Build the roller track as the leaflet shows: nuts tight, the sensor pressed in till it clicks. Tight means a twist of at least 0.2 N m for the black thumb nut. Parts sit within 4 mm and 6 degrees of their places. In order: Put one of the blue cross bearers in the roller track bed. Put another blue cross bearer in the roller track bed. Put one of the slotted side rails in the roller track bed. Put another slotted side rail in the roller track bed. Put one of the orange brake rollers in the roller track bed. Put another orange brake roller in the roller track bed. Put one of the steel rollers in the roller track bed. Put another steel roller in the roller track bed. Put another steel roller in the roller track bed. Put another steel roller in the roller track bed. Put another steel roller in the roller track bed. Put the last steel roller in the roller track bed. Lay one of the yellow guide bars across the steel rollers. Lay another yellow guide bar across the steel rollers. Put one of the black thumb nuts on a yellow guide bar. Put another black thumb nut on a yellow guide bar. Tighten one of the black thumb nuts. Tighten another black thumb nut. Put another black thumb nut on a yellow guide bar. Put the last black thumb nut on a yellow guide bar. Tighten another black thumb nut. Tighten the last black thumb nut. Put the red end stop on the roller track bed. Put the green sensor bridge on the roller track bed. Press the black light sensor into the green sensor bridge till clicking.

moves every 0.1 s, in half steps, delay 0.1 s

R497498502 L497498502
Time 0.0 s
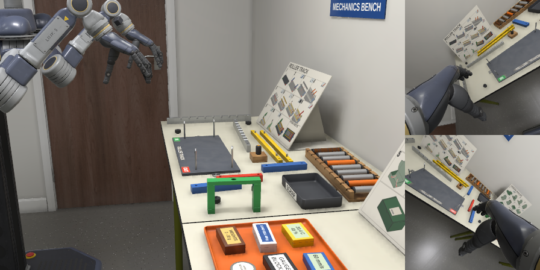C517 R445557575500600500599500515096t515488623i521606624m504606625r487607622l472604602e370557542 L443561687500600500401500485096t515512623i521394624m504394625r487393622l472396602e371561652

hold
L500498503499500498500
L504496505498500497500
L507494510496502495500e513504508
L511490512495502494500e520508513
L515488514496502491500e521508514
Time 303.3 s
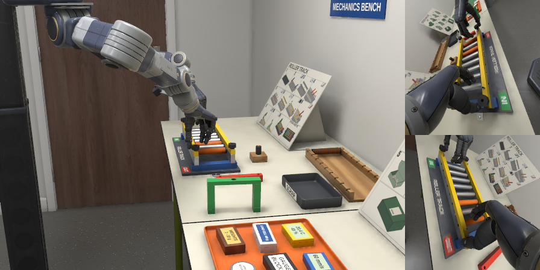C517 R496611599499600499559501581054t520508625i524577625m506577626r490540566l478539559e460527509 L488611667500600500452500588048t509485624i524422625m506422625r490460566l479461560e408555723

R529496479t496510500 L467498479502494499500t504495500
R514498465t494506500 L462500499499494498500t506499501
R495500459t492500500 L466500518500494500500t507503501
R478502467t490494500 L481502532501494502500t506508501
R466504481t489486501 L500502540500492500500t503512502
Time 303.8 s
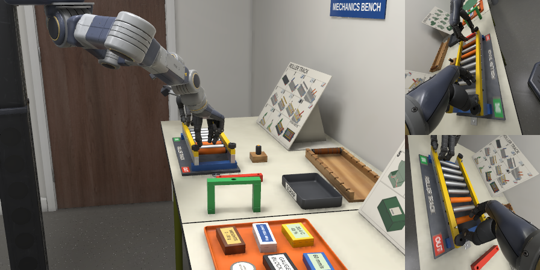C517 R500610593500600501559500581029t522533622i524577625m506577626r490540566l478539559e457523507 L481611666500600500447500585034t516472623i524422625m506422625r490460566l479461560e400556725

R463504497t489477503 L517502537502492499500t498515502
R467502512t492469504 L531502525502494499500t493515501
R478502524t497463505 L538500507502494499500t491512501e532490493
R496502528t501460504 L534498485500494497500t490502500
R516504515t504463502 L518496467499494498500t490495500
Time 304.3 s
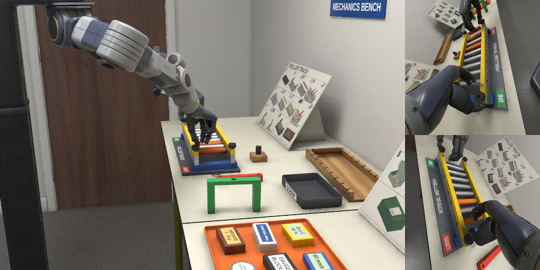C517 R495610598501600500559499581034t508528622i524577625m506577626r490540566l478539559e457529507 L487612671500600500442500581057t519494625i524422625m506422625r490460566l479461560e404555725

R528508497t506469500 L500496460500494500500t492490499
R528510477t506475499e516476511 L483498463500494500500t497487500
R520510460t503480498e502474499 L468498474500494500500t505486500
R505512449t497483498e486478485 L462498489500494500500t511488501
R483512448e477486479 L462498503498494501500t518491502
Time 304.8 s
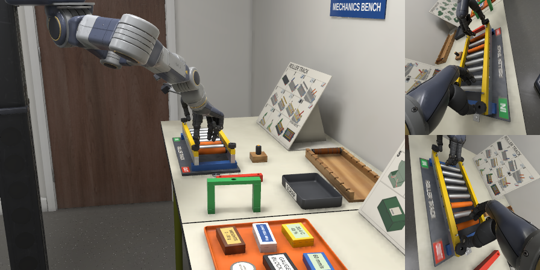C517 R502609598500600500559500581049t524514624i524577625m506577626r490540566l478539559e460523509 L485611667501600500437501578047t496484622i524422625m506422625r490460566l479461560e402556725

R468512454t489480499e472504479 L474500515500492503500t520496502
R459512471t486475499e476514481 L488500521500492503500t523503503
R458512481t487469500e484516489 L496500518501494502500t523510503
R471514484t489468500e491516494 L493502508t520515503
R485516484 L489502498500498503500t522517502
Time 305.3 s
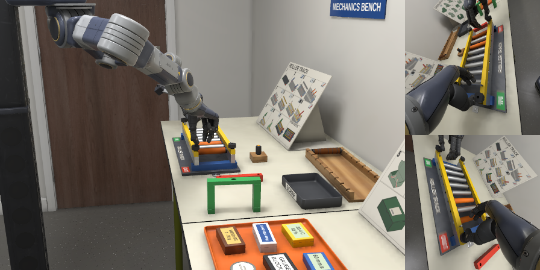C517 R495609594500600501559499581036t516527621i524577625m506577626r490540566l478539559e454525504 L485611673501600501434500575035t509472622i524422625m506422625r490460566l479461560e398556727

Rt495478500 Lt521511501
Rt502501501
Rt505514502 Lt496500501
Rt505515502 Lt488497501
R495496514t503510501 L508500501500498500500t487496500
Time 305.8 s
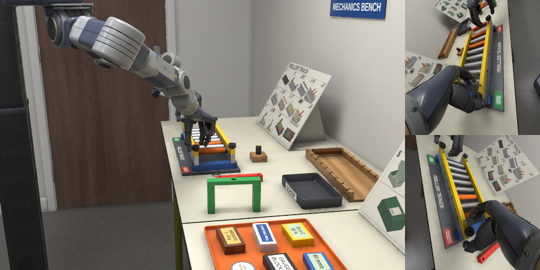C517 R494611592500600500559500581053t513509624i524577625m506577626r490540566l478539559e454526504 L483611672500600500433500574050t527487625i524422625m506422625r490460566l479461560e398556727

R491496529 L526500501500496500500
R502498536t502505500 L534498492499494498500t491494499
R519500533t502508500 L529498476499494498500t492490499
R532500516t500509500 L514500465500494500500t496488499e522494493
R538500494t498509499 L494500462500494500500t501488499
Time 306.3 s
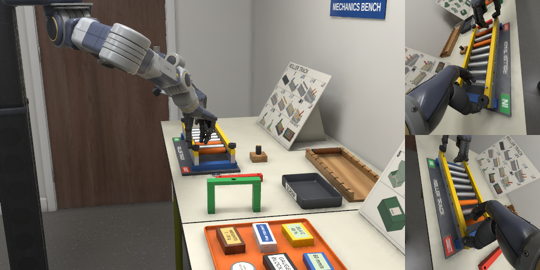C517 R496611599499600500559501581048t518514625i524577625m506577626r490540566l478539559e459529509 L489612670500600500430500571050t510488624i524422625m506422625r490460566l479461560e404555724

R528498474t496505499 L474498472499494498500t504492500
R513498463t495502499 L462498486500494500500t506496501
R491498464t497497500e486474485 L462500506500492500500t507502501
R473498473t499495501 L469502525500492500500t506506502
R463500490t500493501 L486502538500494500500t504510502
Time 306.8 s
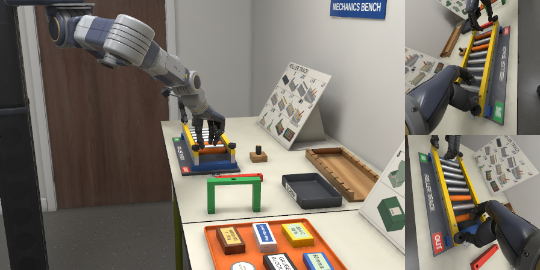C517 R500611592500600500559500581040t513522623i524577625m506577626r490540566l478539559e457523506 L483611666500600500426501567035t515472623i524422625m506422625r490460566l479461560e398557726

R461500511t503492501 L507502542500494500500t500513502
R470500530t506494501 L525502537502494499500t495513501e512490499
R487498542t507498501 L538502524502494499500t491511500e526488495
R510498540t505502501 L540502507502494499500t488506500
R529500529t503504500 L535502487500494497500t486496500
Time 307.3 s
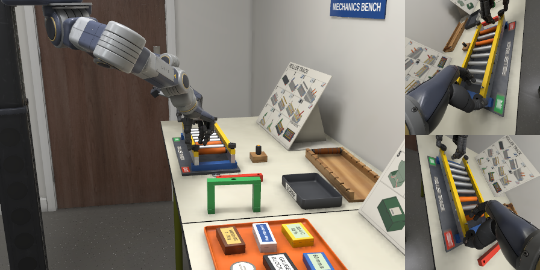C517 R494611596500600500559500581051t516511625i524577625m506577626r490540566l478539559e457530507 L486611672499600500422500562059t527497624i524422625m506422625r490460566l479461560e401555726

R536500508t501505500 L517498470500494497500t488486500
R534500485t498505499 L495498459499494498500t492481499
R519500468t496503499 L474496465499494498500t499481499
R499498458 L459496478500494500500t507484500
R480498463t496497500 L458500501500492500500t510492501
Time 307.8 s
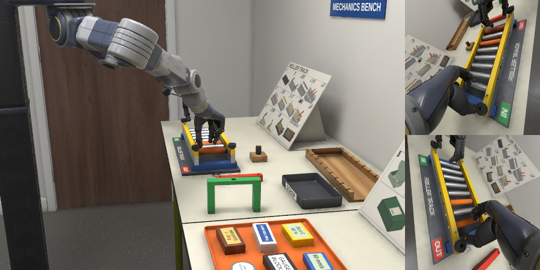C517 R502611595500600499559501581042t517520624i524577625m506577626r490540566l478539559e458525508 L488611667501600500418501558041t501478621i524422625m506422625r490460566l479461560e401557725

R465498476t498495501 L466502525500492500500t510502502e468500511
R460498500t500495501 L486504538498492501500t510510503
R461500521t502495501 L507504542500492503500t508519505
R476498535t503498500 L520504537501492502500t505526506
R495498541t504501500 L528506524503494500500t498531505
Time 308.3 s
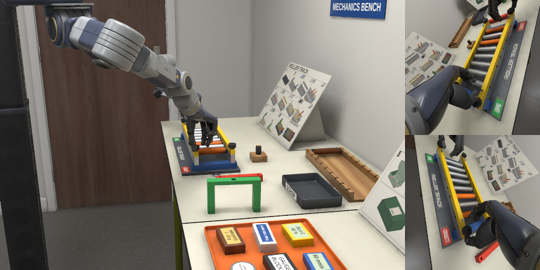C517 R494611592500600500559500581050t512512625i524577625m506577626r490540566l478539559e454529505 L486611671500600499415501552024t523462620i524422625m506422625r490460566l479461560e397556727

R513498538t505505500 L526508505503494500500t493533504
R529498526t503509500e533490525 L517510490503494500500t491532502
R536496508t500513500e526478518 L500510480501494502500t490528500
R538496487t496518500 L482510476500494500500t491524499
R527496473t493522500 L468510484500494500500t494521498
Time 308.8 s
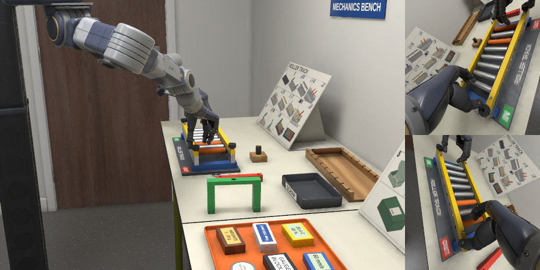C517 R498611598498600500559501580061t527502624i524577625m506577626r490540566l478539559e459528509 L491610668500600500412500547046t514483624i524422625m506422625r490460566l479461560e403557724

R513496463t488524499 L457510499501494502500
R498498467t483524499 L460508520501494502500t501523499e462504513
R483498478t480520498 L471508539501492502500t498525499e462498516
R479498496t477514499 L496502538500494500500t500501500
R484500512t479508498 L515500531500494500500t502485501
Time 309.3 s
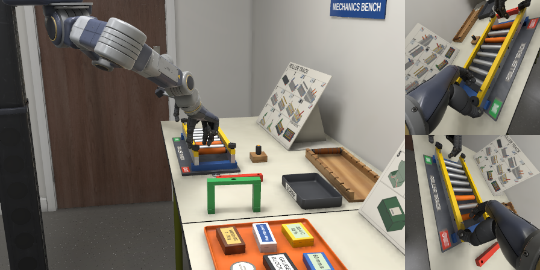C517 R495611593500600500560500580038t529524623i524577625m506577626r490540566l478539559e454528505 L483612672500600500409500541066t512503623i524422625m506422625r490460566l479461560e395558726

R495498524t479505498 L529498519500494500500t502482501
R511496532t480504497 L534500502500494500500t502486500
R527496527t483505497 L530500487500494500500t501493500
R542498513 L521500472500494500500t502491500
R540500487t490501498 L503500463500494500500t504491500
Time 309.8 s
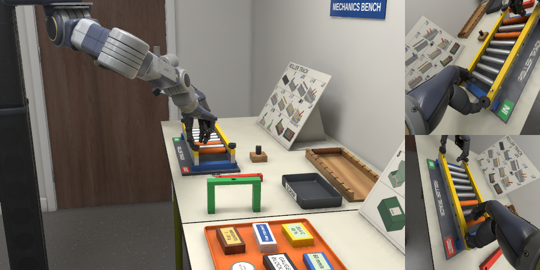C517 R497611599500600500559500580037t505526622i524577625m506577626r490540566l478539559e459531509 L491612674500600500407500536051t511489624i524422625m506422625r490460566l479461560e401558724

R524498472t509493502e506470501 L481498462499492498500t506492500
R504498465t513491503e496468491 L464496472499492498500t508496501
R484496465t512492503e484480485 L458498497502492499500t506502501e474508505
R472496479 L466500518502494499500t503504501
R465500496t504497501 L479500533500494500500t500505500
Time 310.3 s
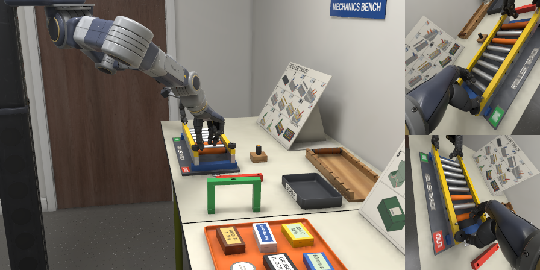C517 R500611591500600500559500581044t512518624i524577625m506577626r490540566l478539559e455525505 L485611669500600500405500530041t518478624i524422625m506422625r490460566l479461560e396561724

R468500504 L487500532t497507500
R477494499t507499500 L489496523t493508500
R486486495 L486488518t491509501
R488480491 L482480513500500500500t490506500
R490482490t499500500 L485482504t495502500
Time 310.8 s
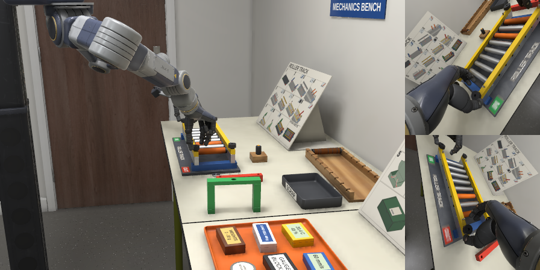C517 R494609590500600500559500581046t517516624i524577625m506577626r490540566l478539559e451524503 L482610674500600500404500528048t517485625i524422625m506422625r490460566l479461560e391560726

Lt499499500
Lt501497500
hold
hold
hold
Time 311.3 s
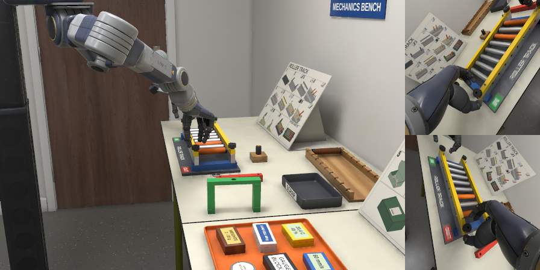C517 R493608589500600500559500581046t516516624i524577625m506577626r490540566l478539559e451523502 L481608674500600500404500528047t514484624i524422625m506422625r490460566l479461560e391559727

R496498501500498500500t500501500m500499500 Lm500501500
R494500499500484500500t500505500i500495500m500495500 L496498501500498500500t501495500i500505500m500505500
R496500495500472500500e525452517 L496500501500496500500e500502500
R501498494500478500500t499505500i500495500m500494500 L496504501500496500500i500505500m501505500e499504498
R499498498500488500500t499504500i500496500e498508497 L497506500t500496500i500505500m501505500e499504498
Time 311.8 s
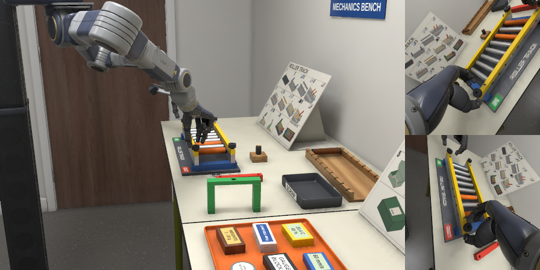C517 R493608588500600500548501588038t516520624i524573625m506573626r490540566l478539559e454516504 L480608674500600500404500526038t515480624i524427625m506426625r490460566l479461560e390560726

R497500500500482500500t500504500i500497500 L497512500t500499500i499500500m500501500e499504498
R497500500500472500500m500498499 L497516500t500493499i499503500m500503499r500499499l500500499
R498502501500478500500m500499500 L497510500t500499500i500501500m500501500r500499500l500501500
R498506501t500504499i500498500m500497499 Lt500492499i500505500m500505499r500500499l500500499
R498512501t500501500i500499500m501500500 L498500501t500501500i500501500m500501500r500500501l500500501
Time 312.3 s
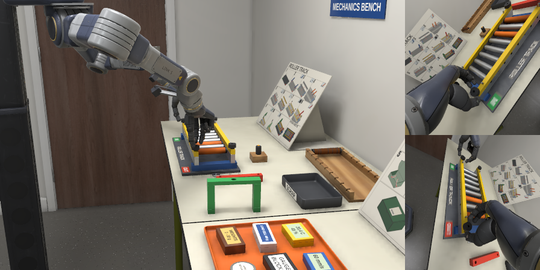C517 R493608588499600500532501595030t515524624i524570625m506569625r490540566l478539559e452522503 L480611674500600500403500526029t515475624i523431625m506430625r490459566l479461559e390561726

R497516500m500501500
R497510500t500498500i500501500
Rt500499500
hold
Lr500500499
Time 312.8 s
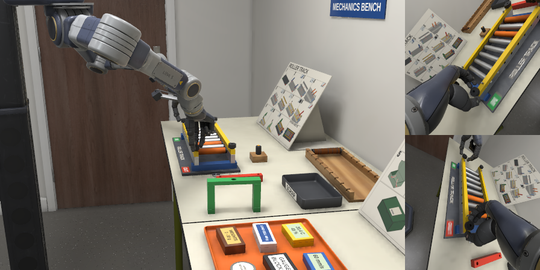C517 R493611588500600500532501595029t515524624i523568625m506569625r490540566l478539559e452524503 L480611674500600500403500526029t515476624i523431625m506431625r490460566l478461560e390561726

hold
Ri500502501
Rt500503500i500499501m500497500 Lt500498500i500503500m500502500
R497502502t500504500i500497500m500495500 Lt500496500i500505500m500504500
Rt500504500i500495500 L497498500
Rt500504500i501495500m500495500 Lt500496500i500505500m500504500
Ri500495500m500495500 L497498500500502500500t500502500i500505500m500504500
R499500498500512500500t500499500i500501500m500495500 L497498500500514500500t500502500i500505500m500504500
R499500498500526500500t500501500i500498500m501500500 L497500500500526500500i500500499m500504500
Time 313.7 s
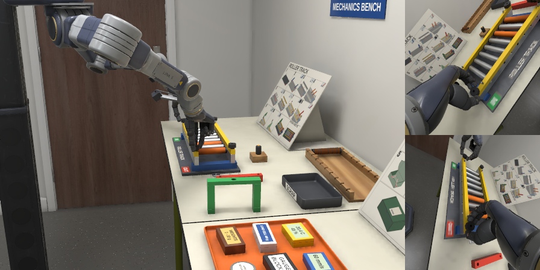C517 R493611588499600500533501594020t515528624i524563626m506562625r490540566l478539559e453523503 L480611674500600500404500528021t515474624i524438626m506437625r490460566l478461560e390560727

R497500500499532498500t501512497i499493498m500496498r500500499l501500499e510472507 L497500500500532500500t501489498i499505498m500503498l501500499e502486509
R496498501500534500500t502523493i498487496m500491495r500500497l501500497e490518493 L497500500500534500500t502477494i498510496m499508496r500500497l501500497e511472514
R496498501500534500500 L497498500499534498500t503468488i498516494m499512493
R496498501502534499500t505522492i498488496m499490495r500500497 L497498500499534498500t502475491i498514495m499510495r500500497l501500497
R498498501500536500500t507525491i498487496m499488495r500500497l500500498 L499498498500534500500t501475491i498514495m500510496r500500497l501500497
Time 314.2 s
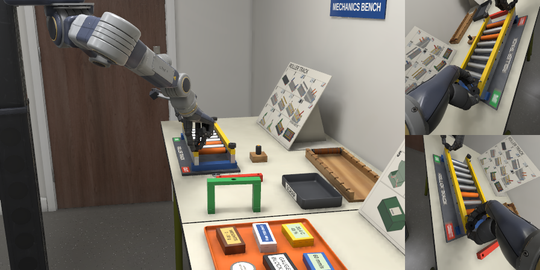C517 R493612588499600499560501580017t511530624i524562625m507562625r490540563l479540557e448529501 L480611675500600500417500556016t517470624i524439625m505440624r490460563l479461557e392554730

R498498501500534500500t509527490i498486495m499486494l500500498 L499498498500532500500t500473489i497516494m500512495
R500496500499522498500t510529488i497486494m499485493r500500497l500500498 L499498498500520500500t500472489r500500497l500500498
Rt511529488r500500497l500501498 L498498497500508500500r500500497l500500498
Rl500501498 Lt499472489l500500498
hold
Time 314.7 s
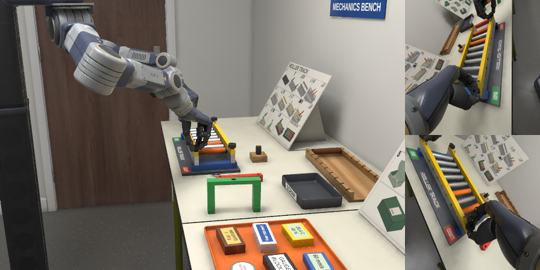C517 R493612588500600499575501567016t510531624i524561625m506562625r490540559l479540554e444539501 L480611674500600500429500571015t517470624i524439625m505440624r490460559l479461554e395553730

Rt512529488r500501498l500501498 Lr500499498l500499498
hold
hold
R498498501500514500500i497485495r499501499l500501499 L499498498499514498500t498471488r499499499l500499499e507494500
R498498501500528500500 L499498498499526498500
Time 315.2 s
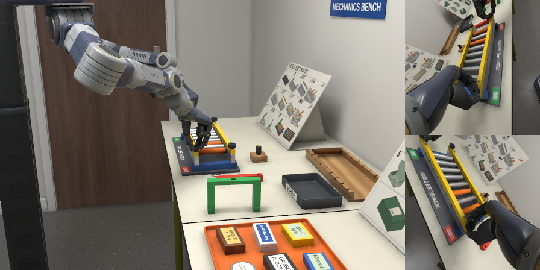C517 R493612588500600499575501566016t512530624i524561625m506561625r490541557l478541551e443541501 L480611674500600500430500572015t517471624i523439625m505441624r490459557l479460552e395552730

R497496500502532499500 L499498498500530500500
R497498500500532500500t512530488i498485494r500502499 L499498498500532500500t497472488m500511495r500498499l500499500
R498498501500532500500 L499498498500532500500
R498496501500530500500 L499498498500530500500
R498496501500530500500 L499498498500530500500
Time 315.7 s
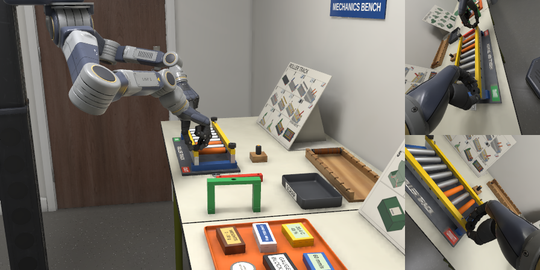C517 R493611588500600500591501542016t512530624i524561625m506561625r490543556l478542551e438554505 L480611674500600500453500589015t517471624i523439625m505441624r490457556l478458551e400552728

R498498501499530498500 L499498498500530500500
R498496501499520498500t514530487e506520515 L497498500500520500500
Lt495472489m501510496
hold
hold
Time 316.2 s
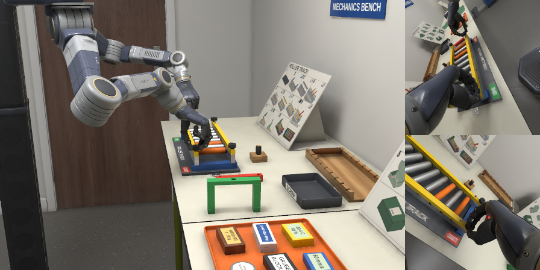C517 R493611588500600499597500526016t511530624i525560625m506561625r490543555l478542551e438559507 L480611674500600499469501595015t517471624i523439625m506440624r490457556l478458551e403552726

hold
R498498501500514500500 L497498500500514500500e516492498
R498498501500526500500t516530487i496485494 L497498500500526500500
R497496502500530500500 L497498500500532500500
R497496502500530500500 L497498500500532500500t494471489
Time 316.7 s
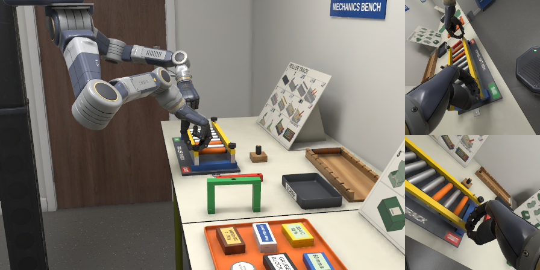C517 R493611588500600499599501514016t511530624i524561625m506561625r490543555l478542551e438564511 L480611674500600499481501598016t517471624i523439625m506440625r490457556l478458551e407551725

R498498501500530500500 L497498500500532500500
R498498501499530498500 L497498500500532500500
R498498501499530498500t516531486m500486494 L500498500500532500500
R498498497500530500500t507529487m500485493 L500498500502530499500t492472488i498515495e531488485
R498498497500520500500 L500498500502518499500
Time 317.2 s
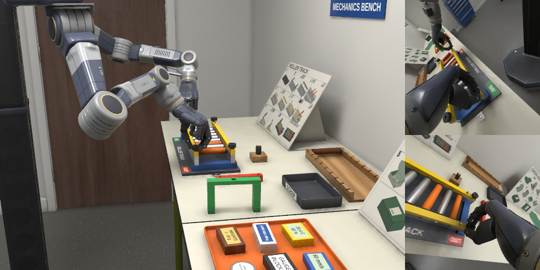C517 R493611589500600500599500487013t522533623i523559625m506563625r490543555l478542551e439572519 L480611674500600499510501599015t519470624i523439625m506440625r490457556l478458551e415550722

Rt496518493m499482492
Rt491509497i499488496m499486494 L497498500
Lt490473488
Rt491510496i498487495m498485493
Ri497486495
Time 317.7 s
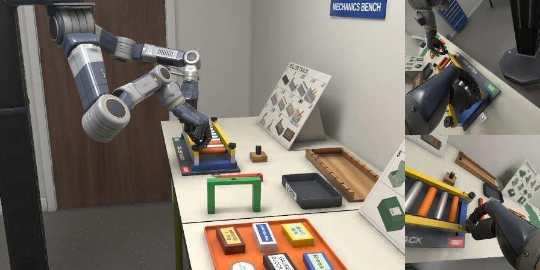C517 R494611589501600500598499481000t528550618i522556625m506560625r490543555l478542551e440572520 L480611674500600499515501599015t519470624i524439625m506440625r490457556l478458551e415549721

Rt491511495m499484493 Lt489472488
hold
Rt491512495i498485494 L499498498500504500500
Rm497483493 L499498498500516500500
Rm497483492 L499498498502530499500t488472488
Rt491513494i498484494 L499498498502536499500e541482477
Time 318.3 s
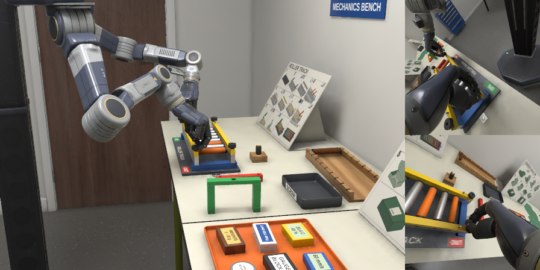C517 R494611589501600500598499481000t528550619i522556625m506559626r490543555l478542551e440572520 L480611674499600499526501596015t519470624i524439625m506440625r490457556l478458551e418549719

Rm499482491 L499498498502538499500
Rt491514493 L499498498502538499500
Ri497483493m497482491 L499498498500534500500
L499498498500522500500
hold
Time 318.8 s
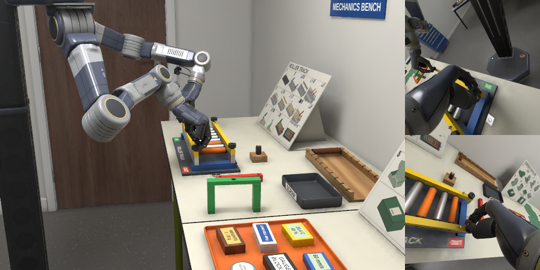C517 R494611589501600500598499481000t528550619i522555626m507559626r490543555l478542551e440572520 L480611674499600499553502585015t519470624i524439626m506440625r490457556l478458551e426546714

hold
L499498498500502497500
hold
hold
Rt493511495i498486494m498484492r500500501l500499501 L499498498502502499500t494486496i499508498m500506498
Rt490497501i500497497m499494496r500498504 Lt500501500i500501500m500501500
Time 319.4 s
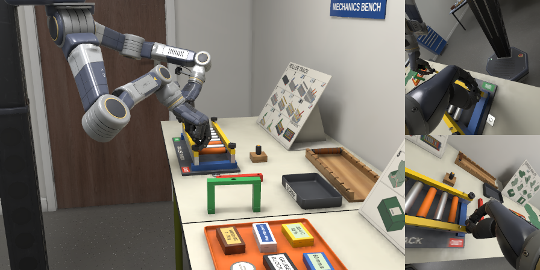C517 R494611589501600500598499481000t528550619i522555626m506559626r490543556l478542551e440572520 L480611674499600499553501585016t519470624i524438626m506440625r490457556l478458551e426546714

Rt490480505i502509500m500506499r500498508l501497505 Lt500501500i500499500m500499500
Rt489474505i501511499m501510499r500498508l501498508 Lt498503500i500498500m500497500
Rt489473506i501511500m500510499 Lt497503500i500496500m500496500
Rt488471506m500507500r500499503 Lt497505500i500493500m500492500r500501502l500501501
Rt486474505m500502501 Lt497504500i500494499m500494500r500503503l501502505
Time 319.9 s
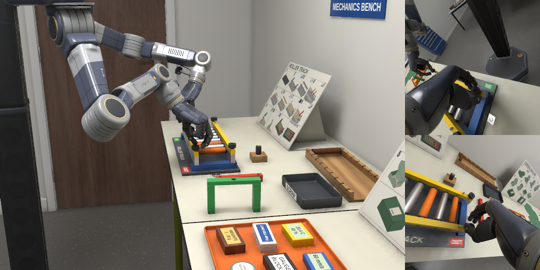C517 R493611589500600500598500481024t522530623i524568625m506570625r490541565l479539559e439572520 L480611674500600499554501584025t519475624i524433626m506435625r490457556l478458551e426546714

Rt487484501r500500501 Lt497501500i500497499r500501505l500501503
Rt496500500m500499500r500500501 Lr500501503l501501506
Rt501507499 Lr500499505l501501504
Rt504508500 Lt499500500r500501505
Lt499500500r500501505l500500502
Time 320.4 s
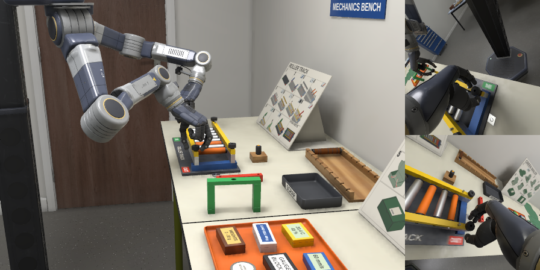C517 R493611588500600499598500481032t514522624i524569625m506569625r490540566l479539559e439572520 L480611674500600499554501584030t516476624i524430625m506431625r490459563l479461558e426546714

Rt501502500 Ll500500501
R497498500
hold
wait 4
R497486500500484500500 L496486501500484500500
R497476500500466500500e504464465 L493476500500464500500
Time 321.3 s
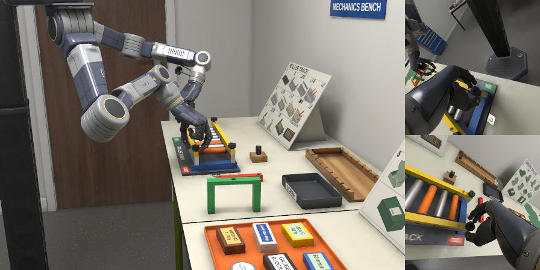C517 R493611588500600499599500483030t515524624i524569625m506569625r490540566l479539559e439571519 L480611674500600500553501585030t515476624i524430625m506431625r490460566l479461559e425546715

R496482501500452500500e500450453 L493482500500442500500e448506541
R496494501500446500500 L497494500500422500500e433514544
R497498500501444502500 L497498500500414500500
R499498498501444502500 L497500500500414500500
R499498498502452499500 L498498501499414498500e427512529
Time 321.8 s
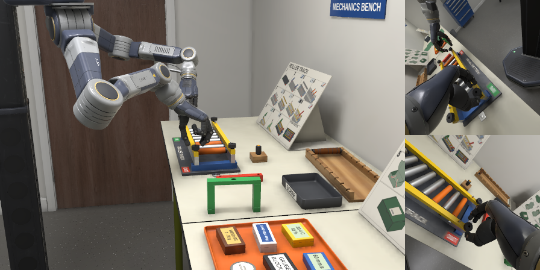C517 R493608588499600499595501531030t515524624i524569625m506569625r490540566l479539559e438556506 L479608674499600500489500599030t515476624i524430625m506431625r490460566l479461559e406550726

R499498498502462499500 L497498500499414498500
R499502498503478500500 L497500500502416499500
R498506501 L496500498500418500500e456520505
R498512501500498500500 L496498498500418500500e457560482
R497516500 L499498498500418500500
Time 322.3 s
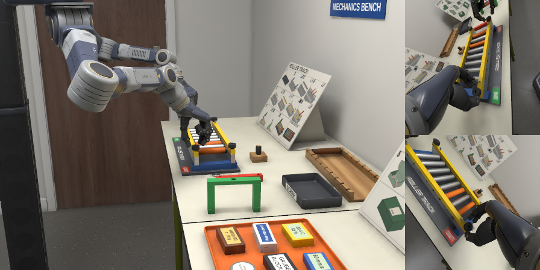C517 R493609588500600500585500553030t515524624i524569625m506569625r490540566l479539559e439550502 L479608674500600500421500561030t515476624i524430625m506431625r490460566l479461559e391556729

R497512500 L501498502500430500500
L500500503500450500500
L498502501502472499500
L498506501
L497514500
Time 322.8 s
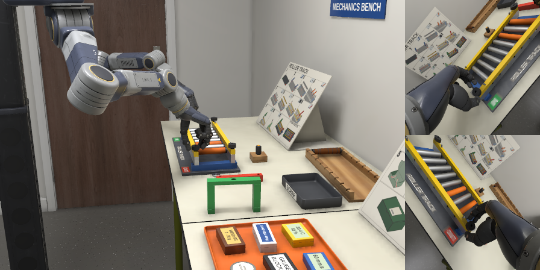C517 R493611588500600499585501553030t515524624i524569625m506569625r490540566l479539559e438551503 L479608674501600500402501518030t515476624i524430625m506431625r490460566l479461559e389565724

L498518501
L498512501
L497504500
hold
hold
